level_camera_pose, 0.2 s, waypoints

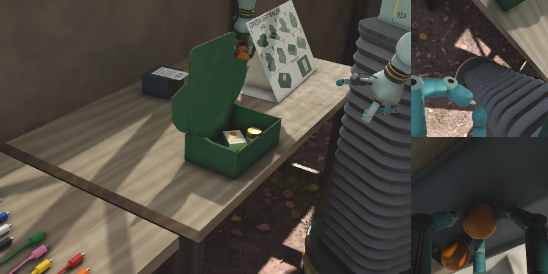R 193 724 2121, 0 100 0, 100 0 -6, 46, tips 0 -32 146, 28 16 146, -24 14 146. L 446 587 1235, -24 91 33, -54 -41 73, 84, tips 0 112 126, 16 -9 108, -16 -10 108. Base. Camera 1539, 2 48 88, 100 -5 0
R548681780500600500600500494046t500500500i500500500m500500500 L611647559476591533446459573084t500500500i500500500m500500500 B500500500

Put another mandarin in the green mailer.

R548671779500600500600500494031t500509497i488493496m512494496 Lt500501501
